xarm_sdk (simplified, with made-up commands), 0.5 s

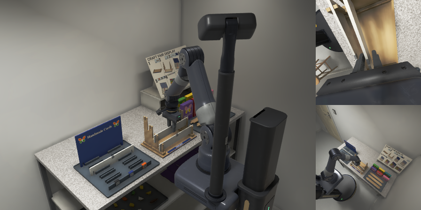R 453 -136 895, 0 1 -100, 100 -1 0, 24. Base. Camera -537 931 1821, 64 -62 -46, -70 -71 -2
arm.set_servo_cartesian([453.4, -136.0, 895.0, -179.9, -0.3, 89.3])
arm.set_gripper_position(188)
base.move(0.0, 0.0, 0.0)

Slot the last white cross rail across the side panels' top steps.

arm.set_servo_cartesian([454.6, -127.7, 947.9, -179.9, -0.3, 89.3])
